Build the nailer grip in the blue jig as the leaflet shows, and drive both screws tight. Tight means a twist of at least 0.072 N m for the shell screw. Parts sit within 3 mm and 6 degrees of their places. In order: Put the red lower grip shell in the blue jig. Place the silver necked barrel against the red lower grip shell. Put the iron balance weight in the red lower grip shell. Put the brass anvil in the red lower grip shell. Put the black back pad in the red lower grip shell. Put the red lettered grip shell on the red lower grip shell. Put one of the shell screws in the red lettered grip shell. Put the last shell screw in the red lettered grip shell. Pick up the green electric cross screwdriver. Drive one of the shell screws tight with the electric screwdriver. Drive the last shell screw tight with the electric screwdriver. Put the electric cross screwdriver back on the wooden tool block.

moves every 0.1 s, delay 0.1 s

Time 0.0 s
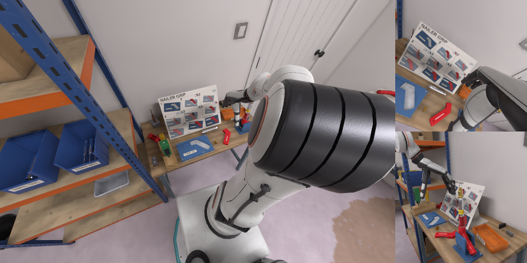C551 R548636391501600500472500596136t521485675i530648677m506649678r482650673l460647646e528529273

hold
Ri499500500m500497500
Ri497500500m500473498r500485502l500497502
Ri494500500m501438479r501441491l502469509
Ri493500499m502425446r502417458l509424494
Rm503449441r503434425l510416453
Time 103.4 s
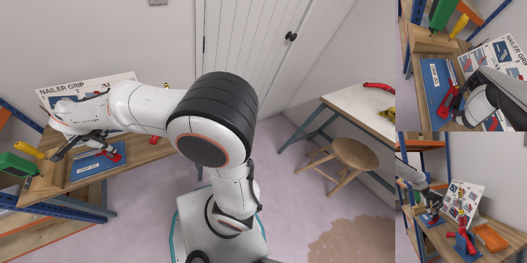C551 R396636334519598509414512550032t521530677i521602678m509564589r486560580l469560572e505533279

hold
R502503499
R503506499
R503507500
R503505500
R502504500
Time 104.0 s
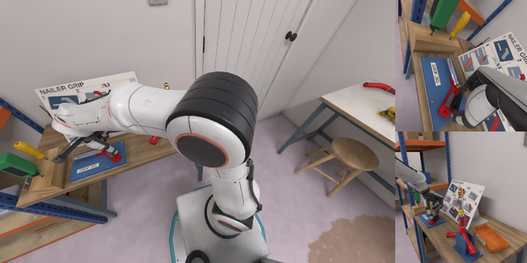C551 R397638334519598509414512550032t521530677i521602678m509564589r486560580l469560572e505534279

R501503500499500501500
R499502501498500501500
R498501501497500502500
R499500502496500503500
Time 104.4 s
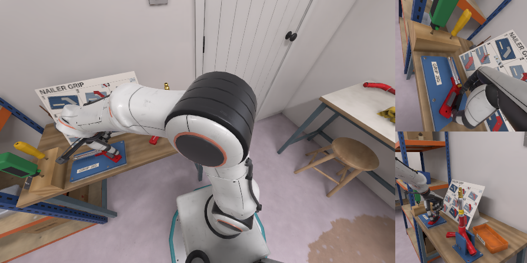C551 R396640334518598508414512550032t521530677i521602678m509564589r486560580l469560572e505534280

R502499503494501504500
R502499503493501504500
R502500503493501504500
R502501502494500505500
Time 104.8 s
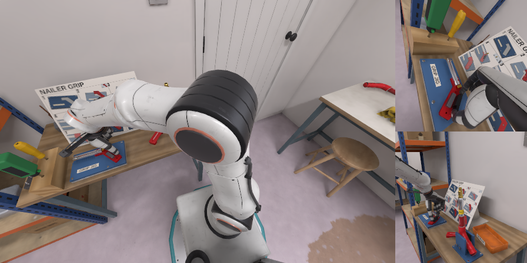C551 R396640334514599500414512550032t521530677i521602678m509564589r486560580l469560572e505534281

R503501502496500506500
R504501500499500506500
R505502499502501506500
R504502498504501506500
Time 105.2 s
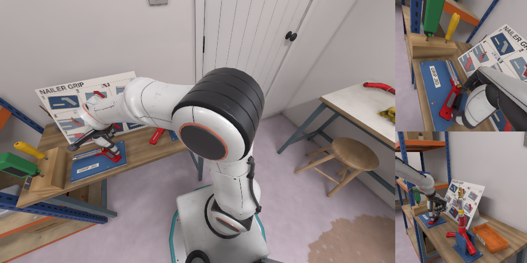C551 R397641335506600494413508549032t521530677i521602678m509564589r486560580l469560572e507533281

R504501498504500505500
R503501499502500503500
hold
R501500499500500500500
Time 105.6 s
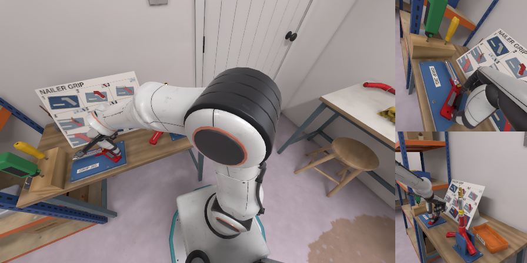C551 R396646335499600499413500549032t521530677i521602678m509564589r486560580l469560572e511537281

hold
hold
R501500500
Rt500509499i501491499
Rt500503500i500497500
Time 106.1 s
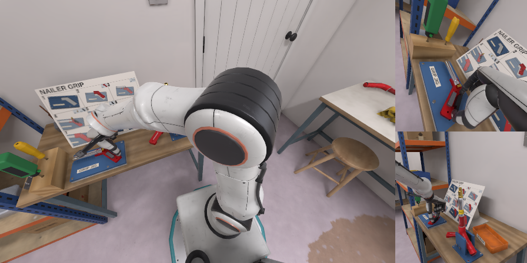C551 R396646335499600499413500549032t521530677i521602678m509564589r486560580l469560572e511537281

Rt500499500i500501500
Rt500499500
Rt500498500i500501500
Rt500497500i500502500
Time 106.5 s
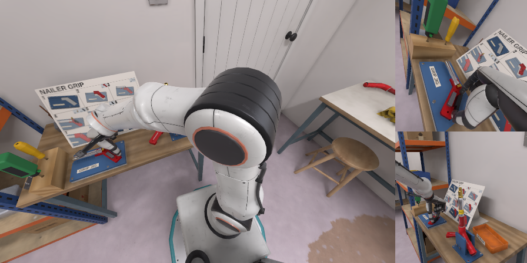C551 R396646335499600499413500549034t520529677i521604678m509564589r486560580l469560572e511537281

Rt501494500i500506500m500499502r500499502l500499502
Rt501491500i500509500m500499508r500498506
Ri501508500m500497510r500499505l501497507
Rt501498500i501505499m500499510r500498509l502496506
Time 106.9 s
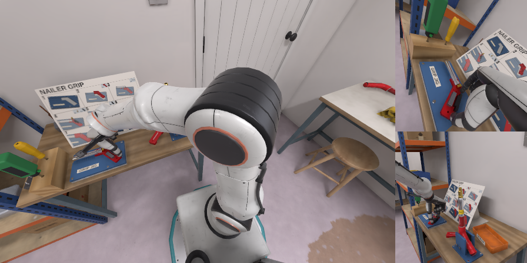C551 R396646335499600499413500549044t521521677i521611678m509562595r486559584l468558574e511537281

Rt500501500m499500507l501498507
Rt500502500i500500499m499501505r500499506l501500505
Ri500498500m500500503l501500503
Ri500497501l500500502
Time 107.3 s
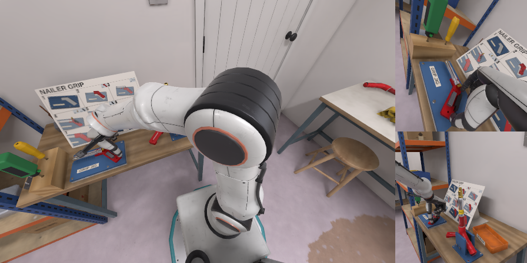C551 R397642334499600499413500550045t521521677i522614677m508562604r486557593l470556583e511532279

Rl500500501
R501498500r500500501
R501492500i499499500
R501485500
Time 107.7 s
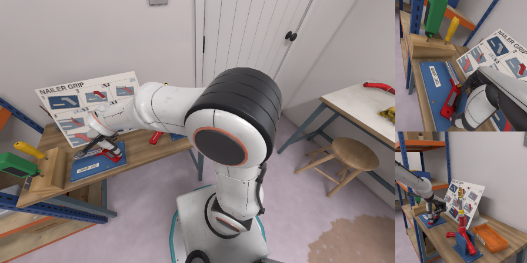C551 R397641334499600499413500550044t521521677i522611678m509562605r486557594l470555584e511532279

R501481500
R501482500
R501489500
hold
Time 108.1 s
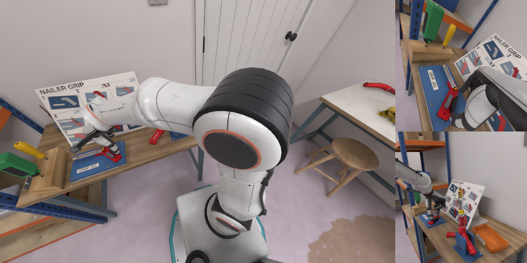C551 R396639335499600499413499549043t521522677i521611678m509562605r486557594l470555584e513536280

hold
R500499500
R501499500t500503500i500496500
R504498502501504500500t500505500i500494500
R507497505501510500500t500505500i500494500
R510497506501514500500t500505500i500496500
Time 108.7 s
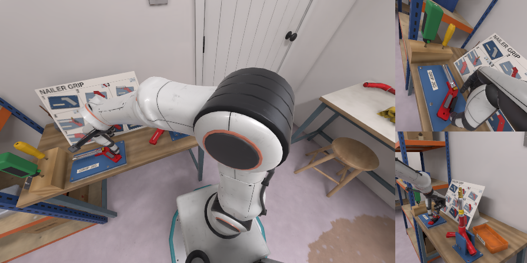C551 R398634335499600500415499552039t521524677i521607678m509562605r486557594l470555584e514531277

R512497508502517499500t500502500i500496500
R512496509503518499500t500509498i501490498m500500497r500501497l500500498
R512496509503519499500t500502500i500498500m500501500r499500500l501500500
R512496509503519499500i500503500m500500501l500500501
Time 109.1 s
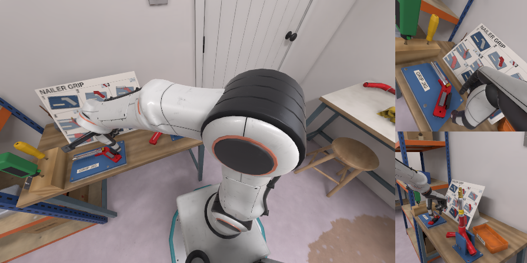C551 R401638339499600501429499570030t521530676i521600678m509561604r486557593l470555584e516536278

R512497509503519499500
R512498509503519499500
R513499509503519499500
R513499509503519499500l501500500
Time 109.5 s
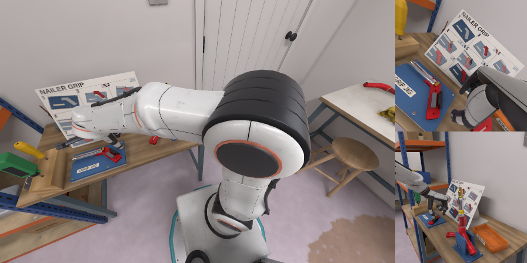C551 R406637343500600504451496587031t521530677i522603678m509561605r485557594l469555585e516536277

R512499509503518500500
R512500509503518500500
R512500508503519499500
R512501508503519499500
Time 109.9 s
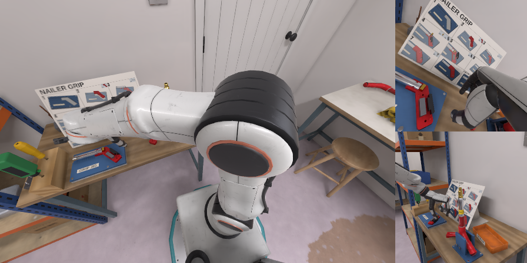C551 R411637347501600508477493597031t521530677i522603678m509561605r485557594l470555585e513536278

R512501508503518500500
R512501509503518501500
R512502508503519500500
R512502508503519500500
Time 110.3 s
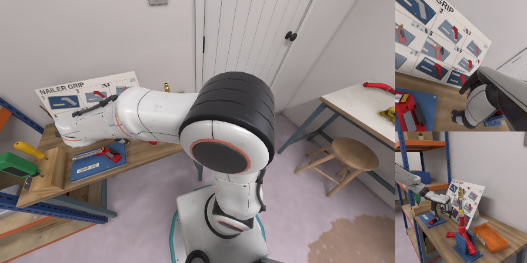C551 R417632350503599511506489599031t521530677i522603678m509561605r485557594l470555585e509532277

R512502507503518501500
R512502508504518501500
R511502507503518501500
R511502507503518501500
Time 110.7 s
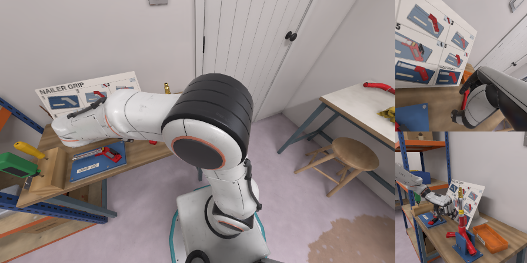C551 R422633354504599515533485593031t521530677i522603678m509561605r485557594l470555585e503534279

R512502507503518501500
R511503507503518501500
R511503508503518502500
R511503507503517502500
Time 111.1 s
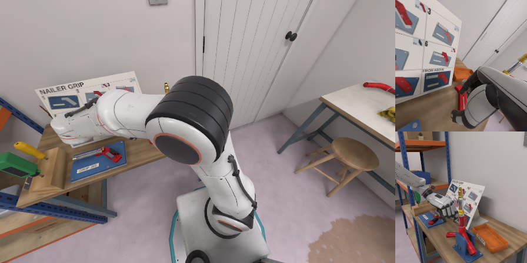C551 R427634357506598518557482580031t521530677i522603678m509561605r485557594l470555585e497536282

R511502506503517502500
R510502506503518502500
R511502507503518502500
R511503506503517503500
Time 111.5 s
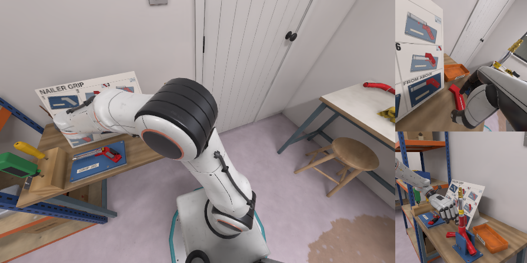C551 R431636360507598521577482561031t521530677i522603678m509561605r485557594l470555585e492539285

R510502506504516503500
R510502506504517503500
R510502506503517503500
R510502505503517503500
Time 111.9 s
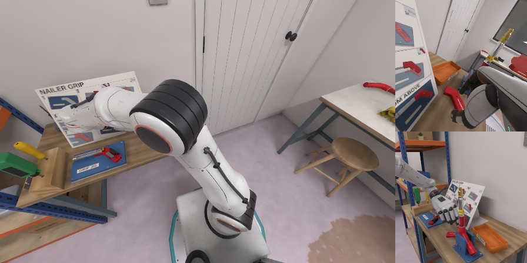C551 R436637363508597524591483538031t521530677i522603678m509561605r485557594l470555585e489542289

R510501505503517503500
R509501505504517504500
R509501505504516504500
R510501504503516504500
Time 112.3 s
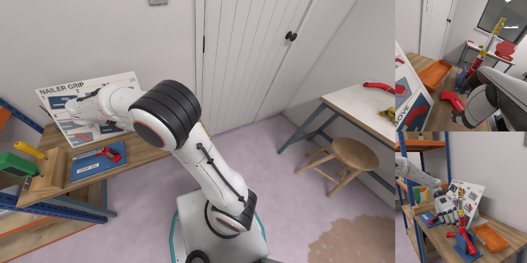C551 R440638365509596527598487513031t521530677i522603678m509561605r485557594l470555585e486544293

R510501504503516504500
R509500504504516504500
R508500503503516504500
R507500503503514504500
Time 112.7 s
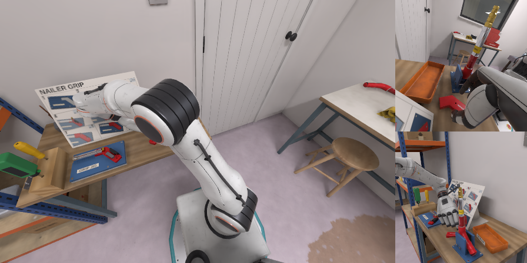C551 R442643369510595530599493489031t521530677i522603678m509561605r485557594l470555585e485550298

R507500503503511503500
R506500502502509503500
R504499501501507502500
R503499500501504501500
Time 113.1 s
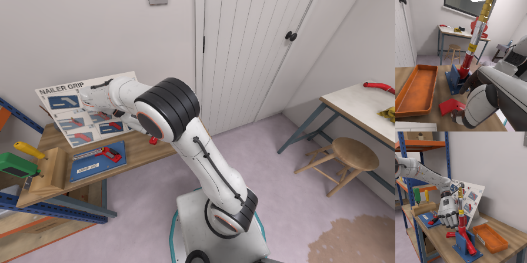C551 R446639369512594532595499470031t521530677i522603678m509561605r485557594l470555585e486546299

R502499500
hold
hold
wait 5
R500506501
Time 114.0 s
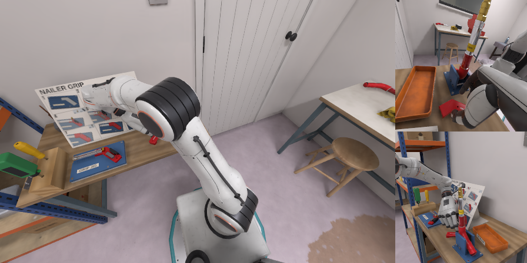C551 R446639369512594532594500466031t521530677i522603678m509561605r485557594l470555585e486546299

R500514501500499500500
R501516501
R501514500
R501511499
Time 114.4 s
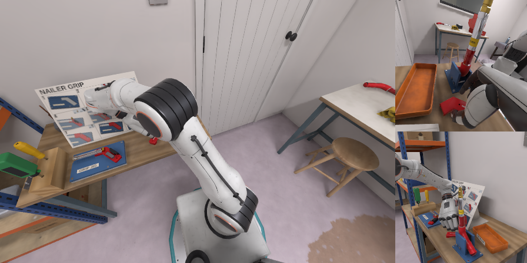C551 R446643370512594532594499467031t521530677i522603678m509561605r485557594l470555585e484548300

R501509499
R501507499
R501506499
hold
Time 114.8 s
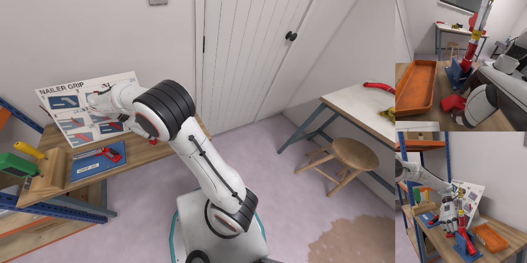C551 R446648370512594532594499467031t521530677i522603678m509561605r485557594l470555585e483549301

hold
R501501500499500500500
hold
hold
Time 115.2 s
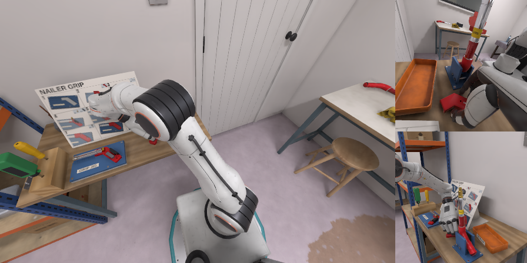C551 R445653371511594532595500468031t522530677i522603678m509561605r485557594l470555585e483553303

Rt499502500i500498500
Rt499505500i500496500
Ri500496500
R502501500t499505500i500496500
Rt499506499i500496500
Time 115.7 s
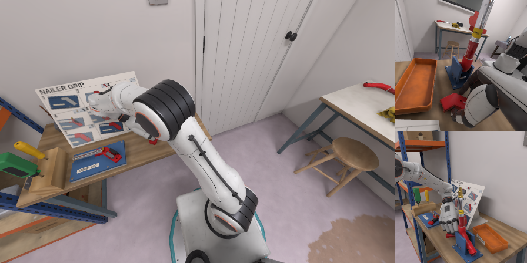C551 R446649370511594532594500467028t522532677i522600678m509561605r485557594l470555585e483549301

Ri499496500
Rt499506499i499496500
Ri500495500
Rt499504500i500495500
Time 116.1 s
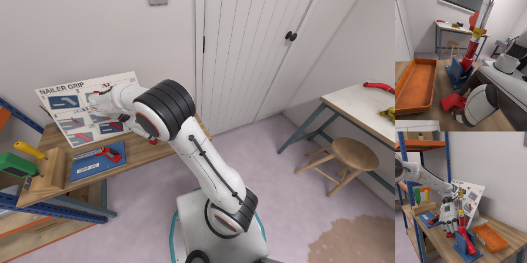C551 R446649370511594532594500467022t522535677i521596678m509561605r485557594l470555585e483549301

Rt499504500i500495500
Rt499505500i500499500
Rt500509498i501491498m500500499r500500498l500500499
Rt501518496i503482495m500500496r500500496l501500496
Rt501525493i504475492m500500495r500500496
Rt501525493i503477492m500500495r500500496l501501496
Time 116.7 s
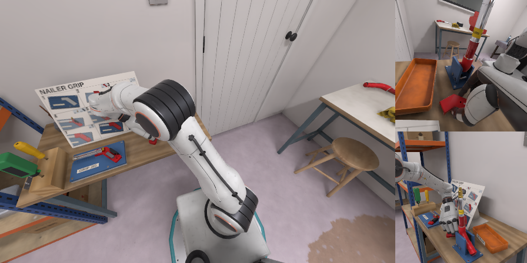C551 R446649370511594532594500467018t522537677i522591678m509561603r485557592l470555583e483549301

Rt501527492i503476492m500500495r500500496l501501496
Rm500500496r500501496
Rm500500496r500501496l501501497
Rm500500496r500501496l500501497
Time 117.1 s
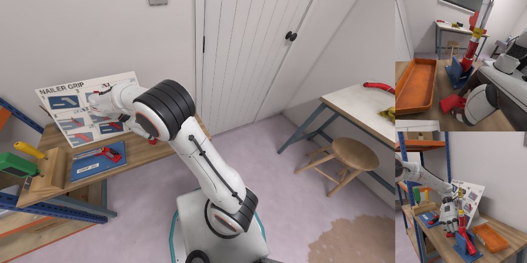C551 R446649370511594532594500467017t523537677i522590678m510562597r486557587l470557578e483549301

R502499499m500500496r500501496l500501497
R502491499m500501496r500501496l500501497
R500482499500499500500t501523494i504479493r500501497
R494478493500495500500t501520495i503482494m500501498r500502498l500501498
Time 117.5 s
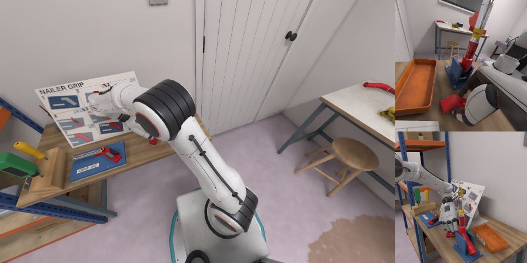C551 R446648369511594532594500467017t522538676i521590678m510562592r486558582l469558574e484548301

R487481486499490500500t501513497i502488497m499502498l500501499
R481486481499486500500t501515497i502486497r499502499
R478490479499485500500t501517496i502483496r499502499
R476492479499484500500t501520495i503480494
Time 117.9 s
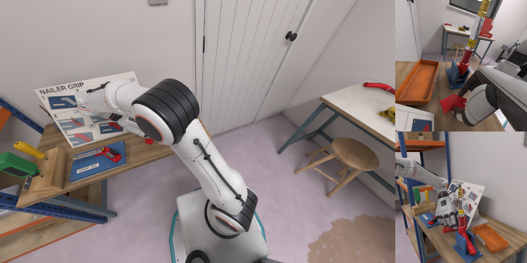C551 R439645366506595532598500481019t522538676i522592678m509564589r486560580l469559572e485550297

R476491480499484501500t501522495i503478493
R475491481499484501500t502524494i504475492
R476491482499484501500t502526493
R474492482500483501500
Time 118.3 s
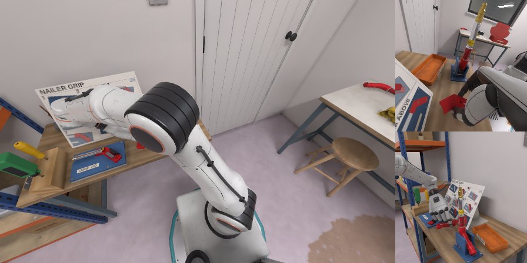C551 R429637356499595531600500504019t522538677i522591678m509564588r486561579l469559572e486543289

R475491483500484502500
R475492484501484502500
R475492485501484502500
R475493486501484501500t502523494i503477493
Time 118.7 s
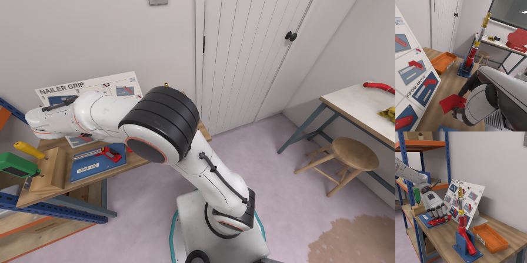C551 R417633349490595530596501528018t522538677i522591678m509564588r486561579l469559572e486542284

R476493487502484502500t502525493i503475492
R477493487502484502500t502523494i503478493
R479494487502484502500t502524493i504476492
R480495488503484502500t502526493i504475492
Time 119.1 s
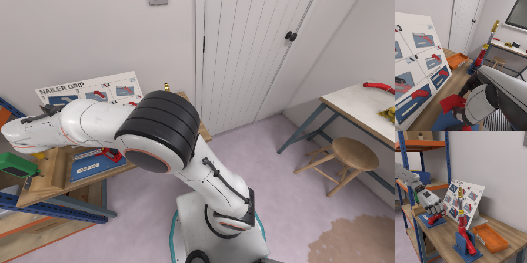C551 R406631343482594529586501550019t522538677i521591678m509564588r486561579l469559572e487541280

R481496489503484502500
R482496489503484502500
R485498490504485502500
R487499491504485502500
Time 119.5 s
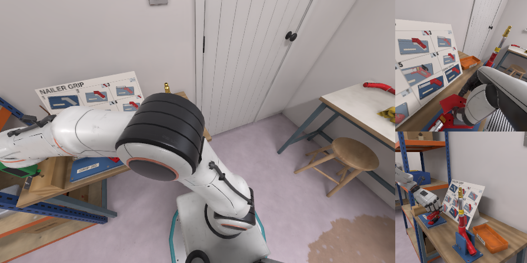C551 R396629338474592528572500569018t522538677i521591678m509564588r486561579l469559572e489539277

R489500492504485502500
R491502493504487502500
R494505494503490502500
R497511496502494501500
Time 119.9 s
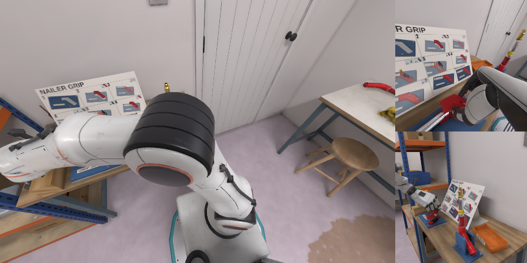C551 R390630335466590527555496583018t522538677i521591678m509564588r486561579l469559572e493538274

R499515498501497501500
R500511499t502522494i504478493
R501503500500499500500t502519495i503481494
Rt502522494i503478493
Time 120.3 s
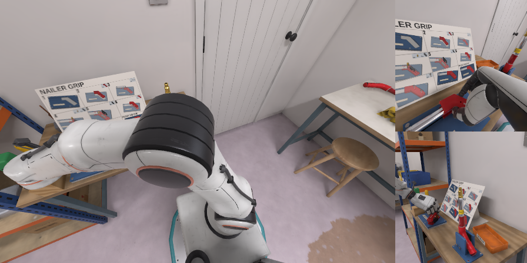C551 R389635334463589527551495586018t522538677i522591678m509564588r486561579l469559572e492538274

R502499500500500500500t501515497i502485496
Rt501512497i502488497
R501499500
hold
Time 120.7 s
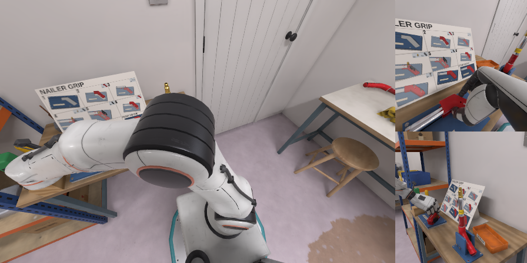C551 R389635334463589527550495586019t522537677i522591678m509564588r486561579l469559572e493538274

hold
R501502500502499503500
R502505500504497505500
R502506500503498504500t501514497i502487496
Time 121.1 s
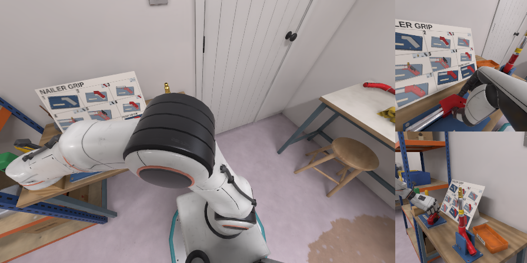C551 R389635334462588528550494587019t522537677i522591678m509564588r486561579l469559572e493537274

R501503500
R501501501t501512498i501488497
R502500502
R503500503t501513497
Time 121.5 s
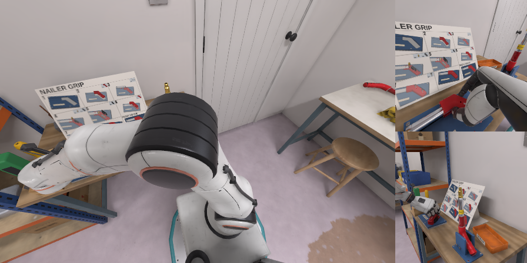C551 R389637334458586529548494587019t522537677i522591678m509564588r486561579l469559572e494537274

R502500503499500501500
R501500502498499501500
R500500501497499501500
R499501501497500500500
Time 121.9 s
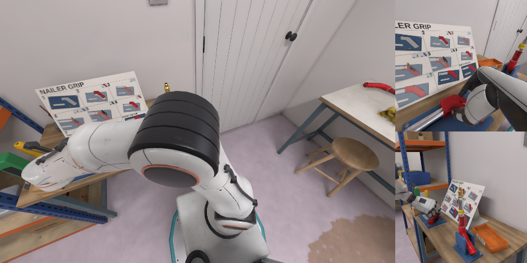C551 R389638335458586528548495588019t523538677i521592678m509564588r486561579l469559572e494537274

R497501502497500500500
R497501502498500499500t500512498
R499500501498500498500t500513497i502486496
R501500500499500497500t500512498i502487497
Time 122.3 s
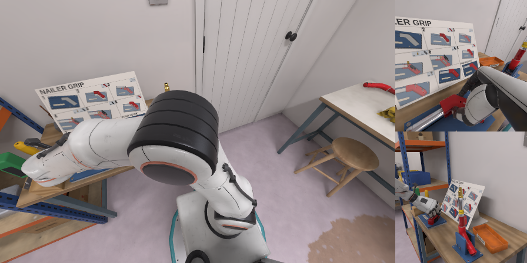C551 R388638335458587524548499588019t522538677i521592678m509564588r486561579l469559572e493537275

R503500499499500498500t501512497
R502500499499500498500
R501500500499500498500
R499501502499500498500
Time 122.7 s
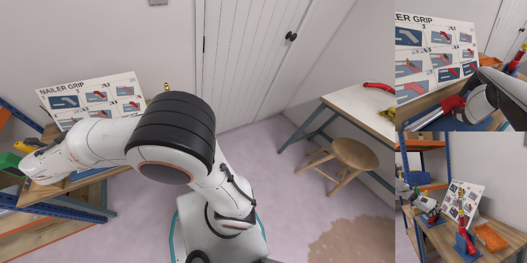C551 R388639335461589523548499588019t522538677i521592678m509564588r486561579l469559572e493538275

R498501503499500499500
R498500502499500499500
Rt500514497i502485496
R500499500t501517496i503482495
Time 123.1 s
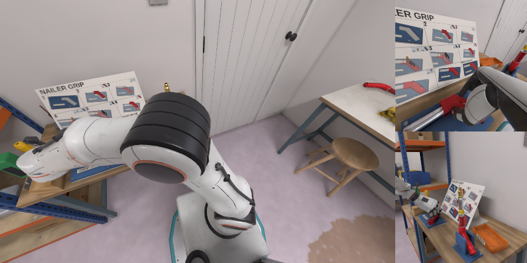C551 R388640336464591521548499588019t522538677i521592678m509564588r486561579l469559572e491539276

R500499500500499500500t501519495i503480494
Rt501522494i503477493
Rt501524493i504475492
Rt501525493i504474491
